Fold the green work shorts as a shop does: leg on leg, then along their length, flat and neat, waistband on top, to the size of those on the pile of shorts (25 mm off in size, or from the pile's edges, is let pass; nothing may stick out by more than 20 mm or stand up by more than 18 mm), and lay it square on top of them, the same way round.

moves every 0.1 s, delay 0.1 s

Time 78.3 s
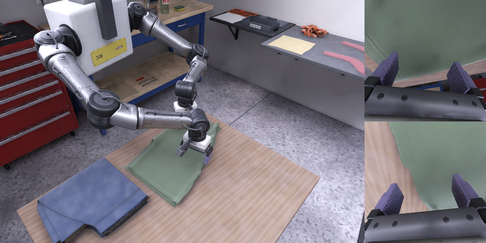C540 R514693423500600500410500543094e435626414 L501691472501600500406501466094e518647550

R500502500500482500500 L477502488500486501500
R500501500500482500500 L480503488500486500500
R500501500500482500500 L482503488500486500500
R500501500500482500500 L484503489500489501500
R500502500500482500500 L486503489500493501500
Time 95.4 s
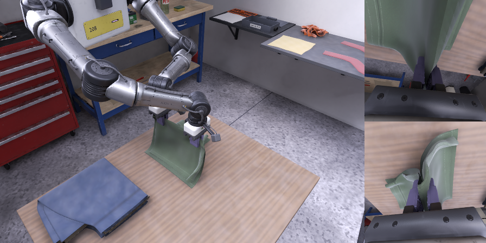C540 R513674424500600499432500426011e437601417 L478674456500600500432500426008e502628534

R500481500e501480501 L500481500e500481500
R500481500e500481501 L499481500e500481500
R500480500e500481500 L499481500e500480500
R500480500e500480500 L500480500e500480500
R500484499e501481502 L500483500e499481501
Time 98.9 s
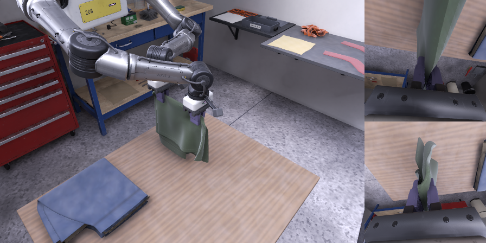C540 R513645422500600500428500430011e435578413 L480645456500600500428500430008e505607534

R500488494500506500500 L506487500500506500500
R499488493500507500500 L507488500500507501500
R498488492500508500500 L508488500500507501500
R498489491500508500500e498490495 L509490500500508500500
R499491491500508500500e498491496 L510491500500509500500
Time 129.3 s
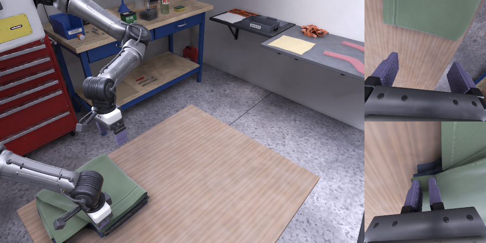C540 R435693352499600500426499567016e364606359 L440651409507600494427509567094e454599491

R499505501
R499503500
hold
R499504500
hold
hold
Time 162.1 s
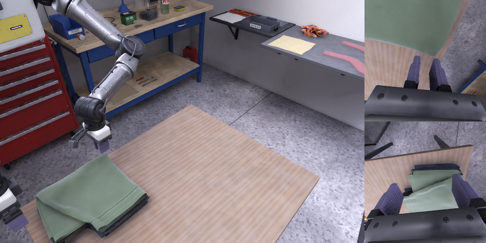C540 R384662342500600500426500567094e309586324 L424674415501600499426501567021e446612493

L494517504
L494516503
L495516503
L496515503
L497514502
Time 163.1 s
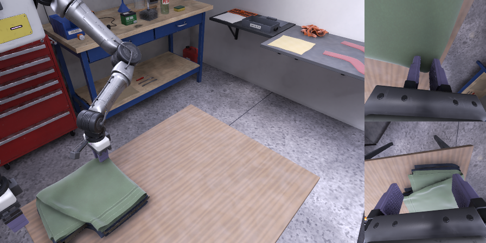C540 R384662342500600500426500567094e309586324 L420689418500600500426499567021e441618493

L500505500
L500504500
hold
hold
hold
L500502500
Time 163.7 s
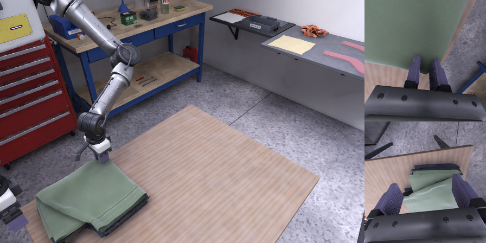C540 R384662342500600500426500567094e309586324 L420691418500600500426499567021e440619493

L500506500
L500508500
L500509500
L500508500
L499506500500500500497
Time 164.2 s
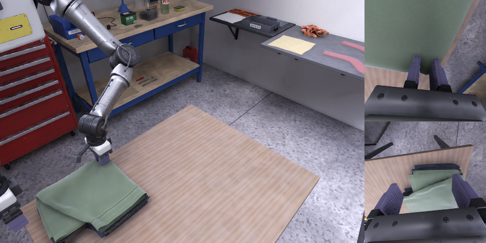C540 R384662342500600500426500567094e309586324 L421693418500600501426499567021e439620492

L499505500500500500496
L499504500500500500509
hold
L499505501
L499506501
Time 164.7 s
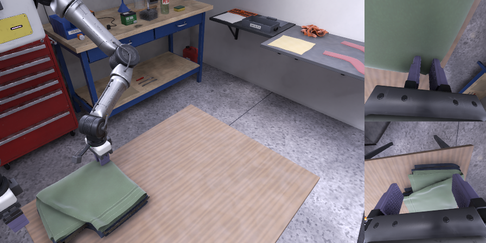C540 R384662342500600500426500567094e309586324 L421693418499600501426499567020e439620492

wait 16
L498506500
hold
hold
hold
hold
L499505501
hold
hold
L499506501
hold
hold
hold
hold
L499505501
hold
hold
hold
hold
hold
hold
hold
L499501500
L498501501
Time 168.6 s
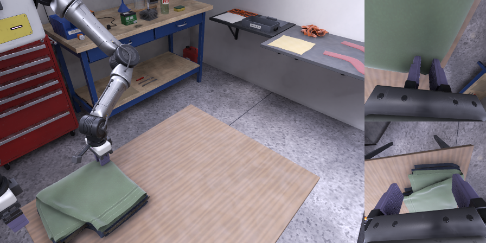C540 R384662342500600500426500567094e309586324 L421693418499600500426499567020e439620492

L499499501
L499496501
L499493501
L500491501
L500489500
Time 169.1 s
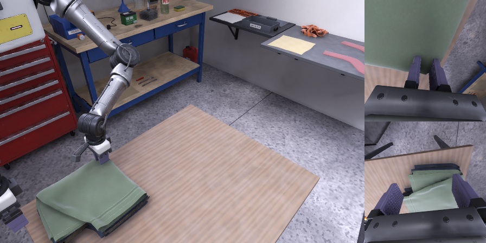C540 R384662342500600500426500567094e309586324 L420691418500600501426499567020e440619493

L500488500499500499500
L500487500
L500486500500499500513
L501484500
L503483499500500500525
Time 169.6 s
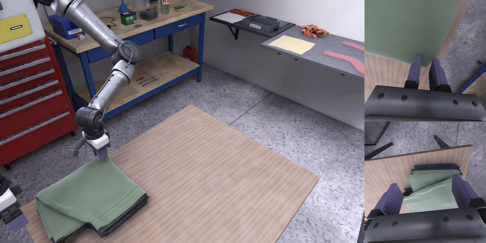C540 R384662342500600500426500567094e309586324 L420685418500600500425500567020e442618494

L505482499
L506481498500500500527
L508480498
L510480498500500500521
L511479497
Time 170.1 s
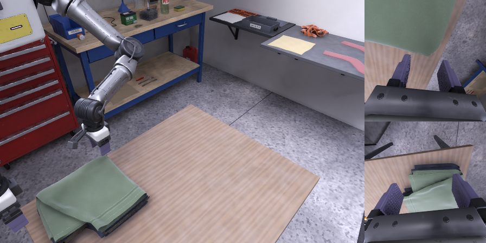C540 R384662342500600500426500567094e309586324 L423674417500600500425501566057e445614495

L512479497501500500516
L513478496
L513479496500500500516
L513480497
L513481498
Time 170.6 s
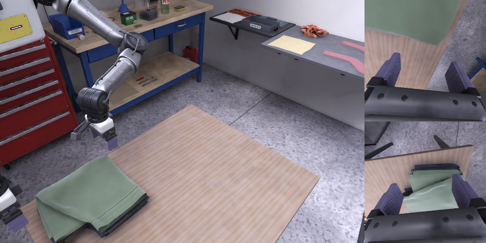C540 R384662342500600500426500567094e309586324 L429663415500600500425500567091e450608494

L512482497
L512483496
L510486497
L509488498
L505493499
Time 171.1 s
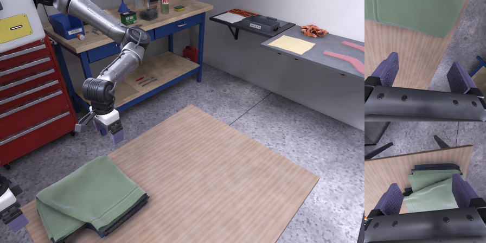C540 R384662342500600500426500567094e309586324 L436654414500600500425500567094e453603494

hold
hold
hold
hold
hold
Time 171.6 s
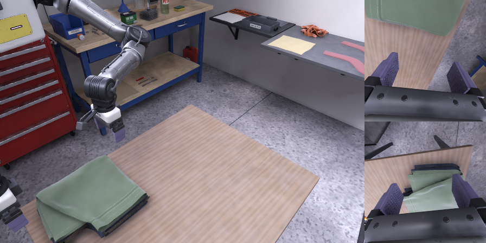C540 R384662342500600500426500567094e309586324 L437652414500600500425500567094e453602494

hold
hold
hold
hold
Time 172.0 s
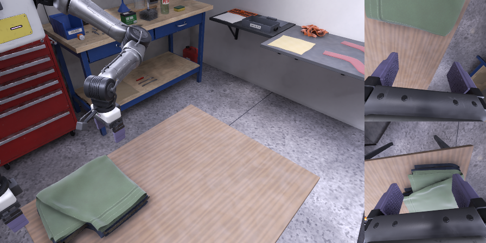C540 R384662342500600500426500567094e309586324 L437652414500600500425500567094e453602494

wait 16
L500499500
done
